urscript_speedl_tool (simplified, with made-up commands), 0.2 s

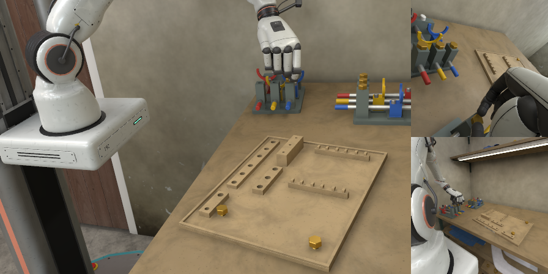R 194 442 1265, 1 100 -1, 20 -1 -98, 4, tips 25 46 155, 25 82 158, 9 62 96, -14 58 86, -30 57 77. Base. Camera 541, -6 42 90, 99 13 0

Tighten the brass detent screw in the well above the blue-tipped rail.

speedl(in_tool([0.000, -0.006, 0.002, 0.01, -0.02, 1.71]), a=5)
rq_move(255)
set_thumb([0.000, 0.000, 0.000])
set_index([0.000, 0.000, 0.000])
set_middle([0.001, 0.000, -0.012])
set_ring([0.005, 0.001, -0.012])
set_little([0.000, 0.001, -0.006])
set_base([0.000, 0.000, 0.00])
